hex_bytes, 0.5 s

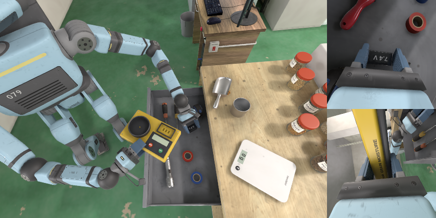R -149 633 178, 70 3 72, -2 100 -2, 42. L 83 861 336, 34 67 -66, -89 0 -46, 59. Camera 1650, -8 88 48, 100 10 0

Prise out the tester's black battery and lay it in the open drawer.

8008007FF800800800A987B08028508107FF802394
